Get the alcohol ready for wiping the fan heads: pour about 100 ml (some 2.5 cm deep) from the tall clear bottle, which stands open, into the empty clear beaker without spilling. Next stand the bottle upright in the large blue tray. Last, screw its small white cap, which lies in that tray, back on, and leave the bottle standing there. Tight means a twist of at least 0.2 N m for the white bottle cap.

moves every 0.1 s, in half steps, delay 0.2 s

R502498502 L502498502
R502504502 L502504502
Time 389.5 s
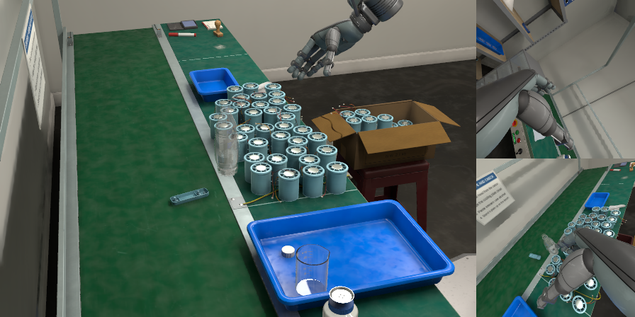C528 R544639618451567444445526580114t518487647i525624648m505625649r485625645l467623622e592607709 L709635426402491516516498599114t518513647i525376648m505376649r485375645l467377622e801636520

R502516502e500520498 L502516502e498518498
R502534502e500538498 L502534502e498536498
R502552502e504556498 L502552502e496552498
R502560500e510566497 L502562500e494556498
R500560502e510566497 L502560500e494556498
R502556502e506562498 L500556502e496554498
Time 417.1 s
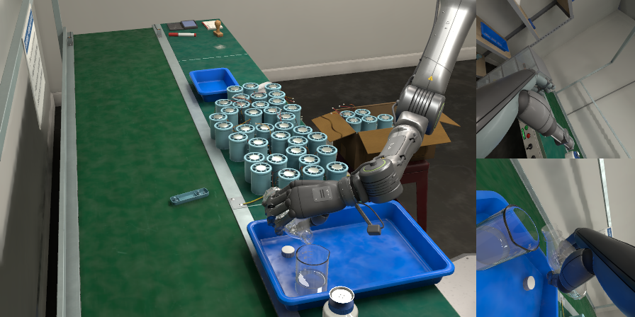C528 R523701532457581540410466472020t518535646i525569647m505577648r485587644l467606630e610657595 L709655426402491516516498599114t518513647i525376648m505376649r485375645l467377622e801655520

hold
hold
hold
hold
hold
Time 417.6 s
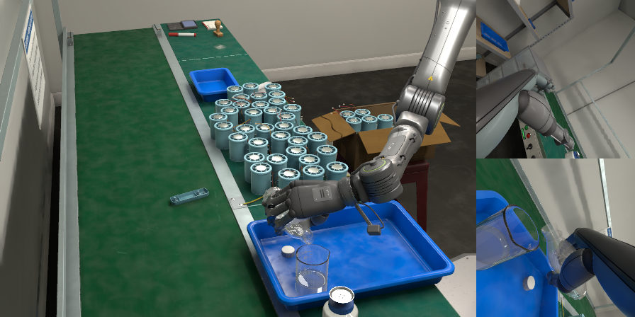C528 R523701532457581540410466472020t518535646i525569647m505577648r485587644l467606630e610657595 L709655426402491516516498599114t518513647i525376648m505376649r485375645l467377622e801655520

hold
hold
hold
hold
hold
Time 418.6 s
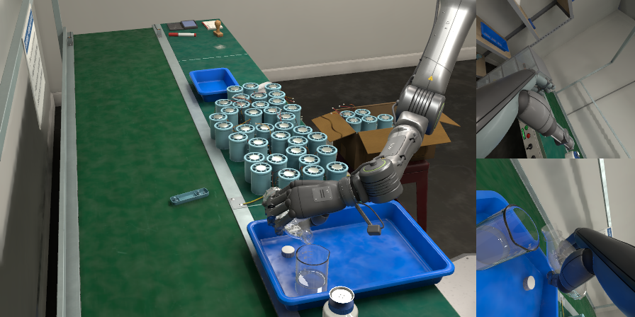C528 R523701532457581540410466472020t518535646i525569647m505577648r485587644l467606630e610657595 L709655426402491516516498599114t518513647i525376648m505376649r485375645l467377622e801655520

hold
R500488500494500498500
R500476498486500495500
R502460498477500492500
R502450498471500490500
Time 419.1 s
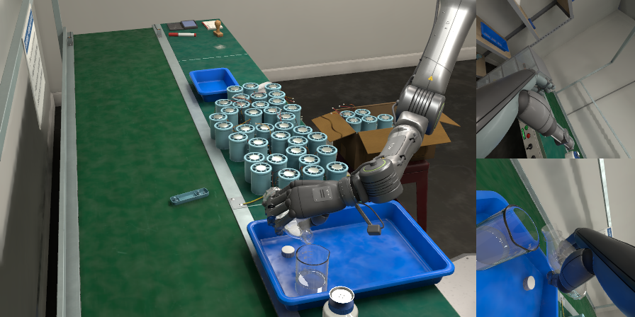C528 R523700531457582539410466473020t518535646i525569647m505577648r485587644l467606630e610657595 L709655426402491516516498599114t518513647i525376648m505376649r485375645l467377622e801655520

R506446498467498485500
R508446499466494481500
R516454501466486477500
R520462504468480474500
R525472508472476472500
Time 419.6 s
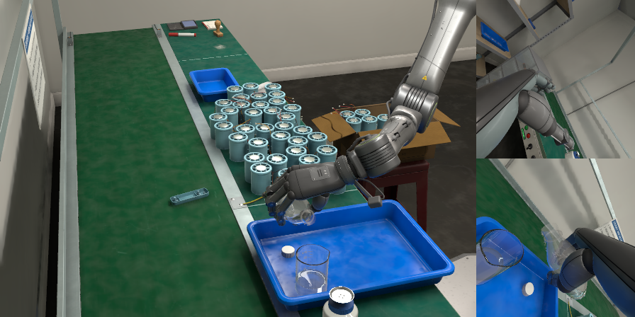C528 R524691530466592519407470478020t518535646i525569647m505577648r485587644l467606630e606659604 L709655426402491516516498599114t518513647i525376648m505376649r485375645l467377622e801655520

R525478510474474472500
R527482510476472470500
R527484508474472470500
R527484508474472470500
R527484508474472470500
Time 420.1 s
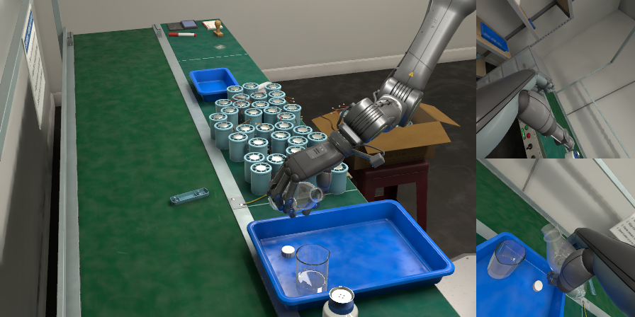C528 R530686530483598496407483466020t518535646i525569647m505577648r485587644l467606630e599660619 L709655426402491516516498599114t518513647i525376648m505376649r485375645l467377622e801655520

R527484510474470470500
R527484510476470470500
R527486510474472470500
R527484508474472470500
R525486508474472470500
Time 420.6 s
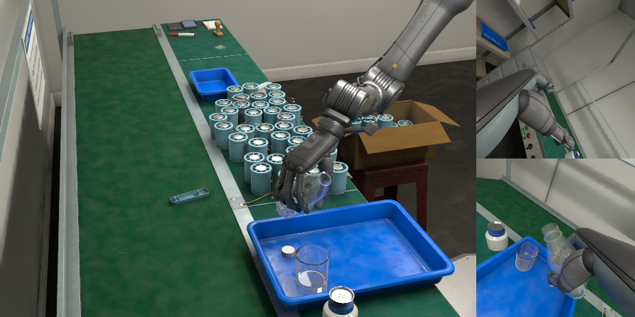C528 R537684530507597477414494450020t518535646i525569647m505577648r485587644l467606630e590656633 L709655426402491516516498599114t518513647i525376648m505376649r485375645l467377622e801655520

R525486506474472470500
R525488506474472470500
R527488506474472470500
R527486506474472472500
R531484506474474472500
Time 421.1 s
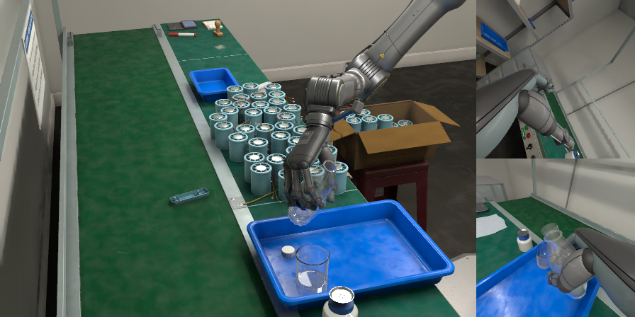C528 R544681530533587464425500433020t518535646i525569647m505577648r485587644l467606630e583651644 L709655426402491516516498599114t518513647i525376648m505376649r485375645l467377622e801655520

R539482507476474472500
R545482506476474472500
R551492506478476474500
R552510504478478476500
R540538503484484481500
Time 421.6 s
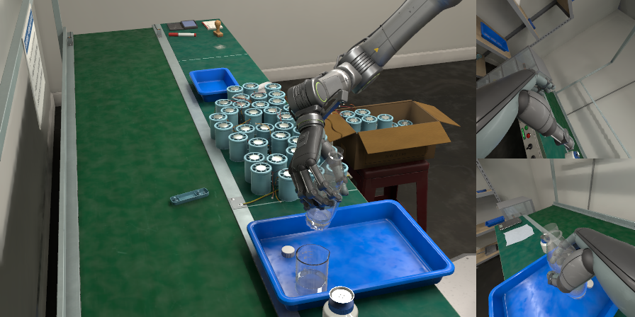C528 R553677531557571459440501420020t518535646i525569647m505577648r485587644l467606630e581649648 L709655426402491516516498599114t518513647i525376648m505376649r485375645l467377622e801655520

R526558502491490489500
R512568501496496494500
R506566502
R502556502
R500542502
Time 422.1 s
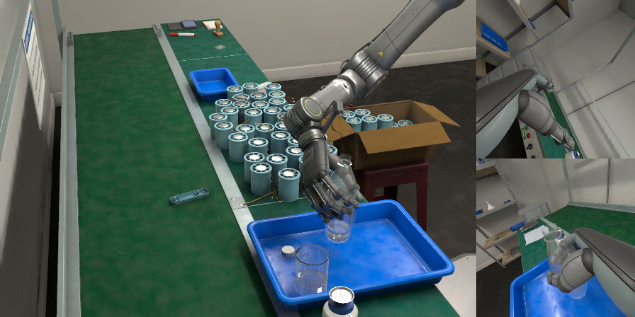C528 R560686531568561458448499415020t518535646i525569647m505577648r485587644l467606630e586653645 L709655426402491516516498599114t518513647i525376648m505376649r485375645l467377622e801655520

R500526502
hold
hold
hold
hold
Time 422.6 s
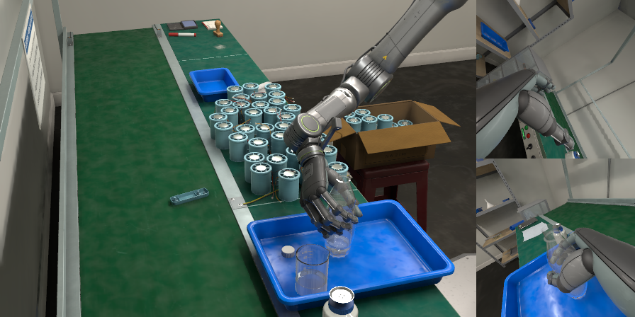C528 R560694531568561458448499415020t518535646i525569647m505577648r485587644l467606630e588655643 L709655426402491516516498599114t518513647i525376648m505376649r485375645l467377622e801655520

hold
hold
R500502502
R500506502
R500510502
